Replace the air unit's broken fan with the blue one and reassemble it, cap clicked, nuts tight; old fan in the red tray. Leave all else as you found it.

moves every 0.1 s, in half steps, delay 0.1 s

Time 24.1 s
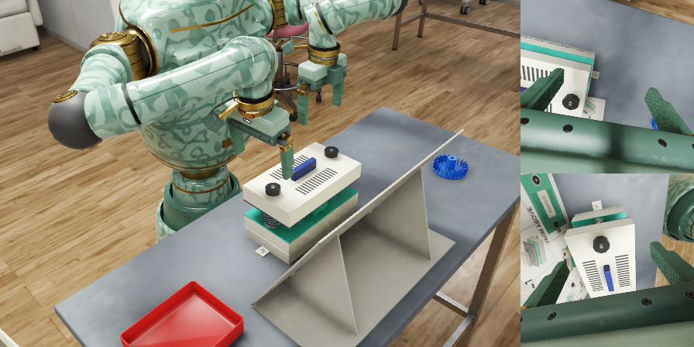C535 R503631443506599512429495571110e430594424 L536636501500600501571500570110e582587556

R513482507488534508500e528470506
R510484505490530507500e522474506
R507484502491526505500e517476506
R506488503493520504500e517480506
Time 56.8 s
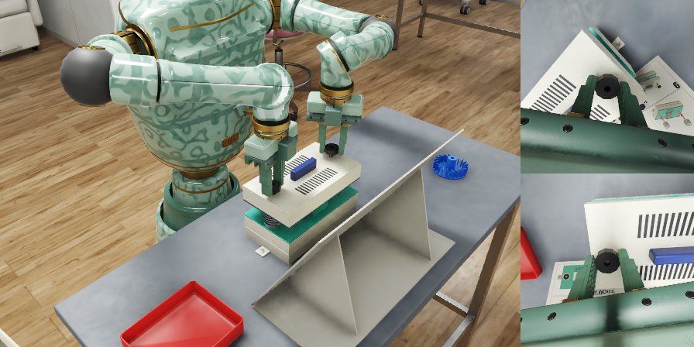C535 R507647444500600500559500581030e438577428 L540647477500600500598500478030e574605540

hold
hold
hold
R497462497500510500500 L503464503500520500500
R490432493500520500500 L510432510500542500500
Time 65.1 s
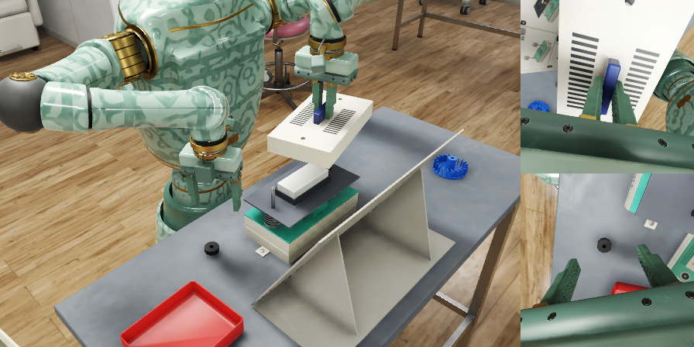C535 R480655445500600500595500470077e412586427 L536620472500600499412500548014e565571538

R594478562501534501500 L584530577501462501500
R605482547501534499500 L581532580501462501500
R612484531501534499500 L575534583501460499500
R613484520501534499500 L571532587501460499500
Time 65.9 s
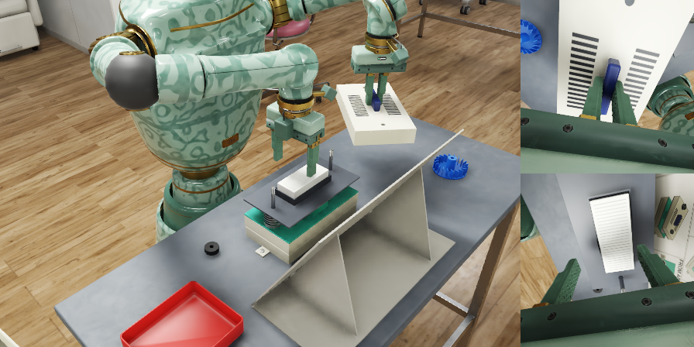C535 R521645460499600500572501430078e455581432 L568633506500600500400500493014e587581576

R501498499499502499500 L544540599501462499500
L544550596503462500500
R500500500 L540566586503462500500
L533582573500462500500
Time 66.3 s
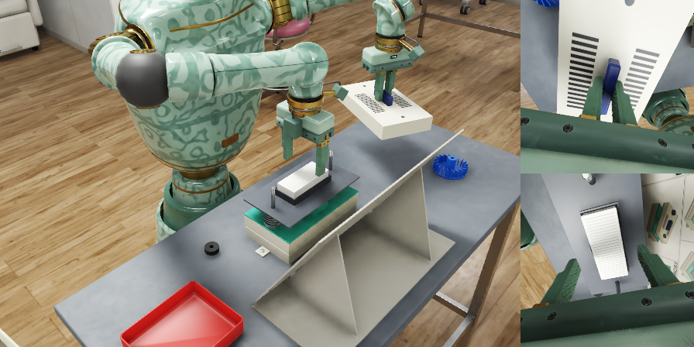C535 R524645460500600500569500428078e457581433 L578642526500600499406500466014e588588598

L524594554500462500500
L517602542500462500500
L511600526501466499500
L505588511501470499500
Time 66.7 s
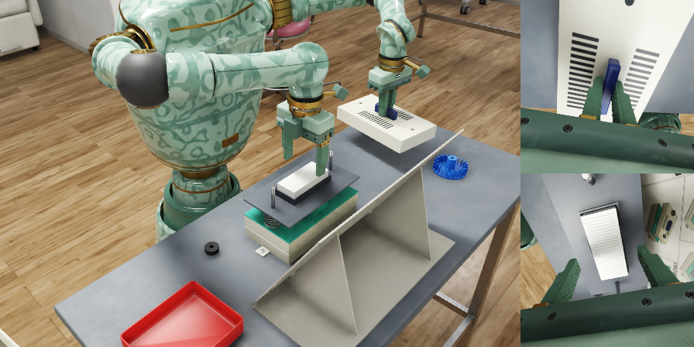C535 R524645460500600500569500428078e457581433 L584661539500600499419499441014e587598611

L501560504500482500500
L499534501
L499514501
hold
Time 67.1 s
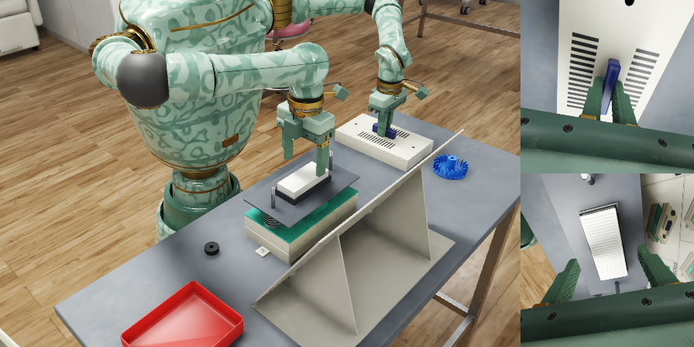C535 R524645460500600500569500428078e457581433 L584675540500600500429500430014e587603611

hold
hold
R500522500
R500546500
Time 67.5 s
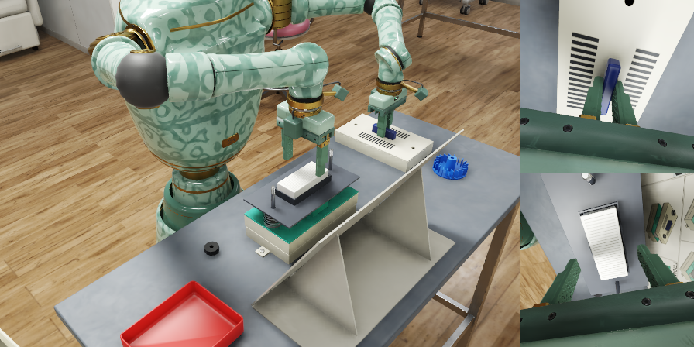C535 R524645460500600500569500428078e457581433 L584675540500600500429500430014e587603611

R500558500
R501554501
R501540501
R500524500
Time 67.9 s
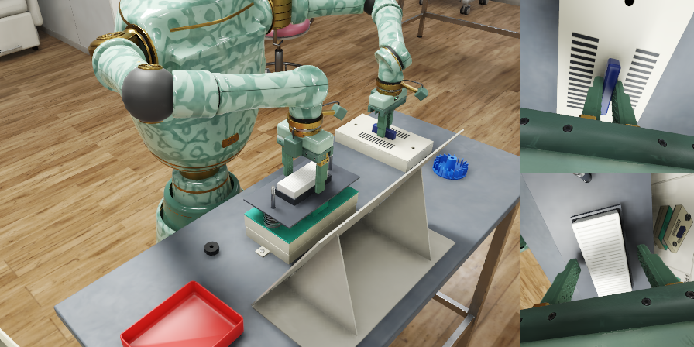C535 R524657460500600500569500428078e459587432 L584675540500600500429500430014e587603611

R500510500
hold
R500500500
R500500500500500500460
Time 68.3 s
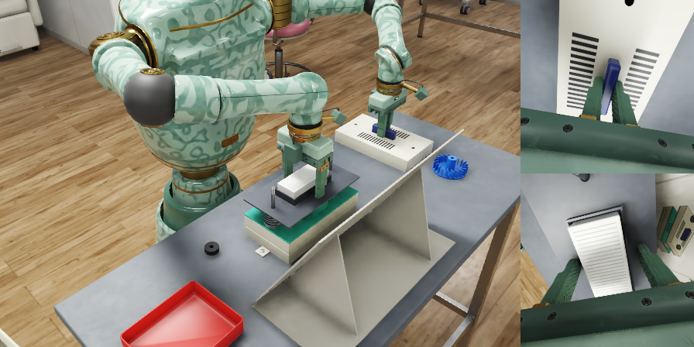C535 R524659460500600500569500428078e459589432 L584675540500600500429500430014e587603611

R500500500500500500460
R500500500500500500460
R500500500500500500490
R500500500500500500490
R500500500500500500490
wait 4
R500468500
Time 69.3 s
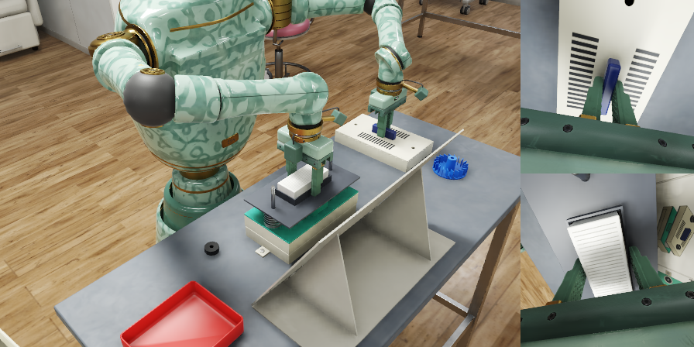C535 R524659460500600500569500428056e459589432 L584675540500600500429500430014e587603611

R500434500
R499410501
R494406500
R475404494500498500500
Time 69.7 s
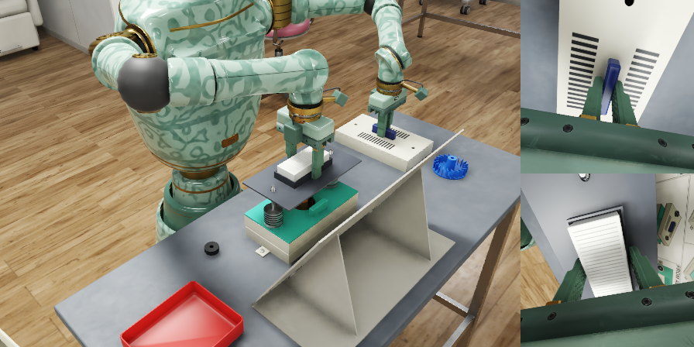C535 R524645460500600500569500428056e458583433 L584675540500600500429500430014e587603611

R449414487
R418450481
R399492475
R392524473
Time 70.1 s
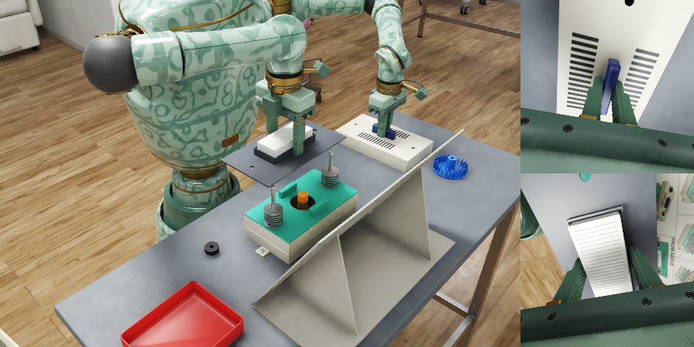C535 R511632457501600500570499428056e447574431 L584675540500600500429500430014e587603611

R393542472
R398550470
R399552466
R401552462
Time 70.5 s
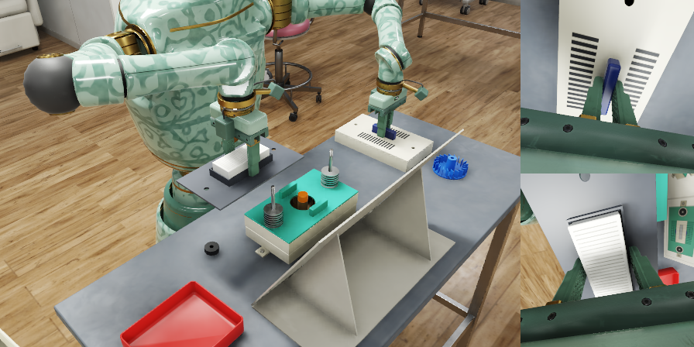C535 R490640451501600500570500429056e424579427 L584675540500600500429500430014e587603611

R404554456499502501500e393534515
R407554451
R408552446
R410552442
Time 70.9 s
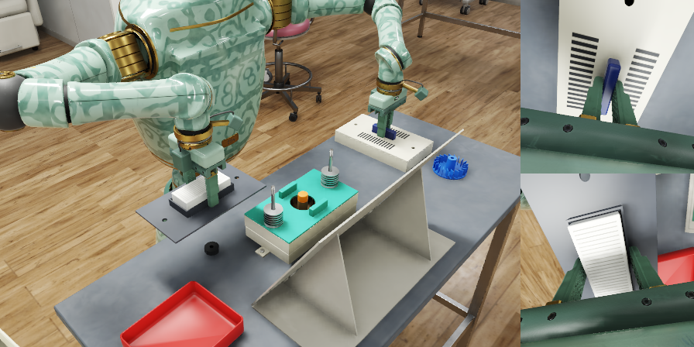C535 R470651441501600500569500428056e401587429 L584675540500600500429499430014e587603611

R414552438
R417554435
R418558434
R423564436
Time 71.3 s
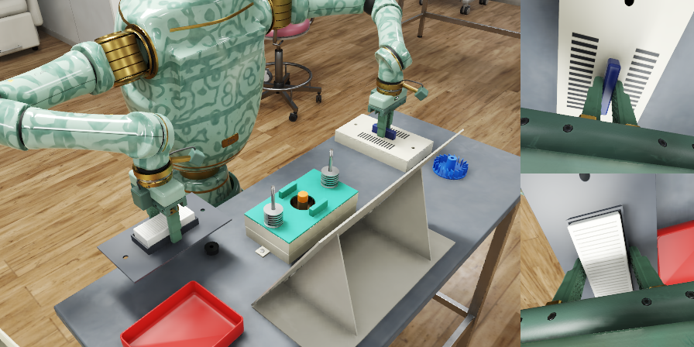C535 R452662428501600501570500428056e383597437 L584675540500600500429499430014e586603611

R428572441
R443576455
R463574469
R481558485
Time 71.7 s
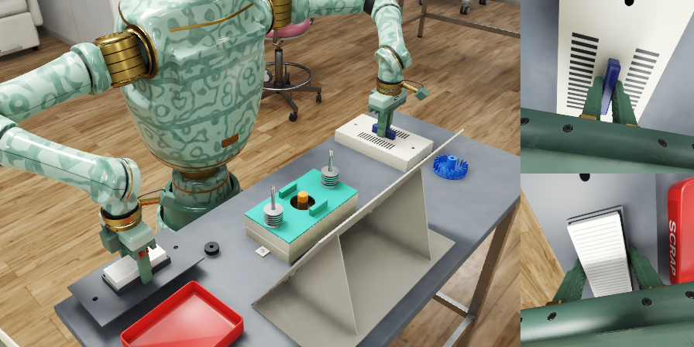C535 R439677417500600501570500428056e375603443 L584675540500600500428499430014e586603611

R493538496
hold
R500504500
hold
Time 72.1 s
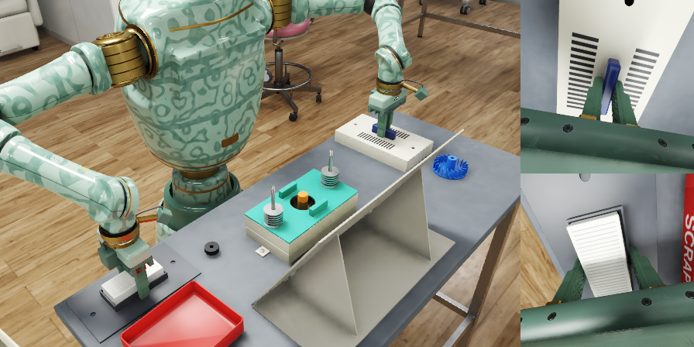C535 R438684416500600500570501428056e376603442 L584675540500600500428500430014e586603611

hold
L500502500
R500502500499500499522 L500502500500500500524
hold
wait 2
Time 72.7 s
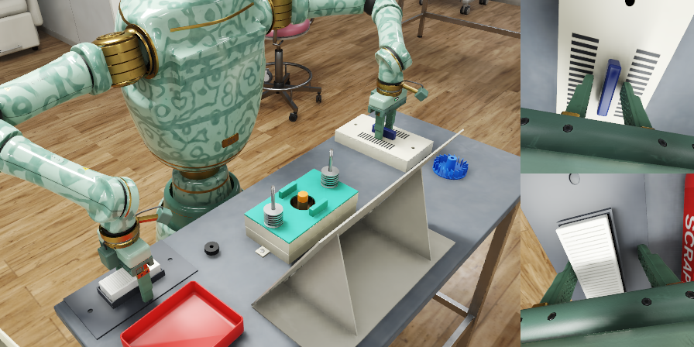C535 R438684416500600500570500428078e376603442 L584676540500600500429499430038e587604611

R500496500 L497492500
R500464500 L497462500
R506430503 L493430498500500500508
R531420515500500500500 L473414489
R560428526501500501494 L451418477500500500508
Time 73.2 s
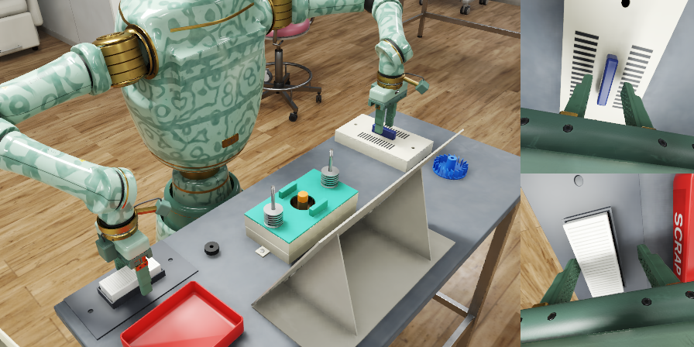C535 R439677416500600500569500428078e374603444 L584668540500600500429500430046e586601612

R584444533 L429440465
R594458538500500500495 L413462458500500500508
R598468540 L405480455e513486424
R599472541501500499495 L405490449
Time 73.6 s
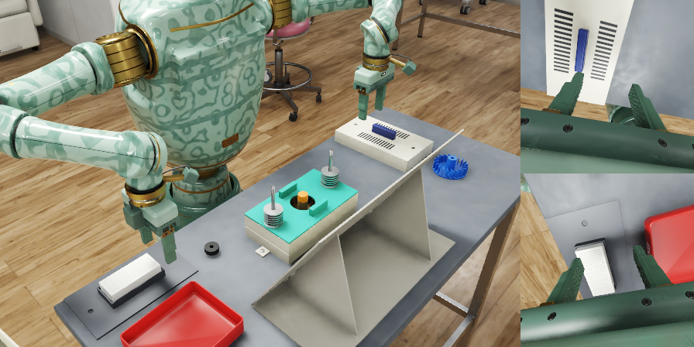C535 R454664423500600500569500428067e384598436 L570655534501600500429500430062e588597604

R599476541 L411496438
R602478541 L421496426
R602480541e607472473 L433496415
R601480540e605478480 L445496406
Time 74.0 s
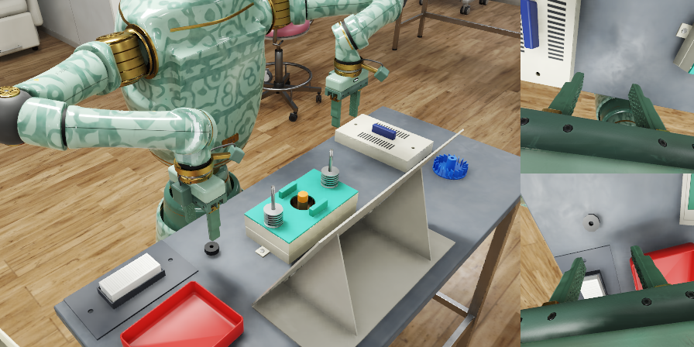C535 R475659431500600500569500428062e404593427 L552653521501600500429501430062e590595583

R599478541e605480489 L458498400
R599480541e606486496 L469498394
R595480537 L479494390
R581484533 L485496393499502501500
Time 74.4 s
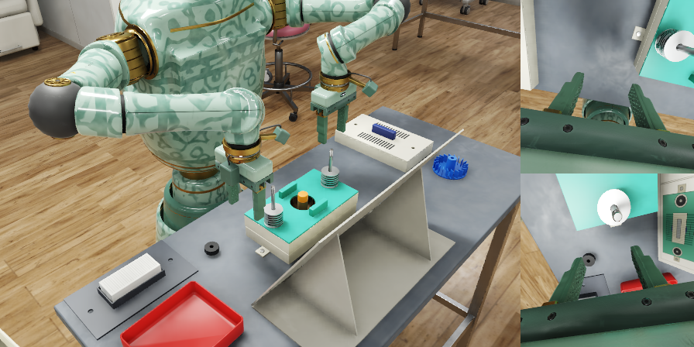C535 R496655439500600500569500428062e427588425 L543653501501600501429501430062e585595559

R549490520 L490496399
R517496509 L491498412
L494498445
hold
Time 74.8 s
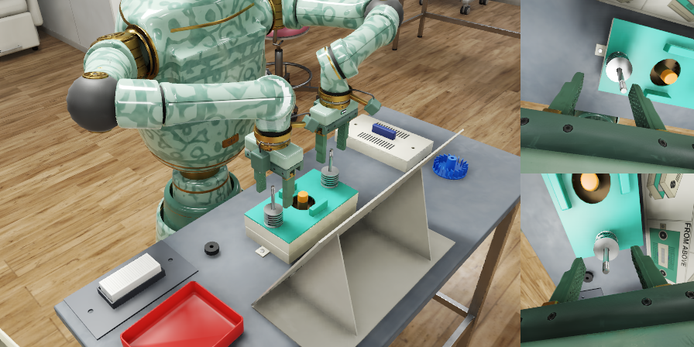C535 R508653444500600500569500428062e438587426 L541652480500600501428501431062e576594543

R500500500500498500500
hold
L501500499
hold
